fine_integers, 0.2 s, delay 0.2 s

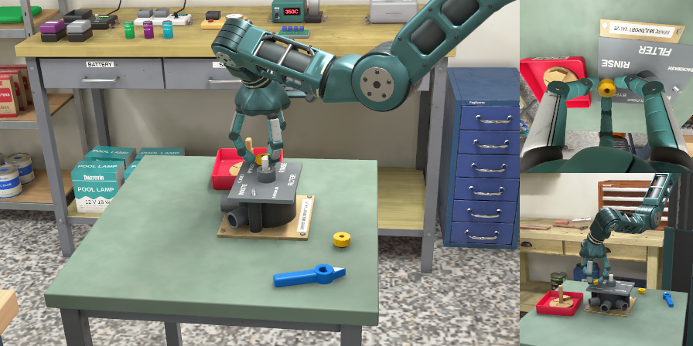R 561 -59 957, 1 0 -100, 7 100 0, 29, tips 0 -21 152, 20 11 152, -21 12 152. Base. Camera -53 965 1485, 47 -77 -43, -86 -50 -4
56118,-5889,95666,1148,31332,59,2888,0,-2108,15162,1957,1130,15196,-2126,1227,15167,0,0,0

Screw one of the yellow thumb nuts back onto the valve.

56110,-5886,95654,1155,31342,57,3820,0,-2708,15262,2390,1391,15233,-2326,1327,15268,0,0,0
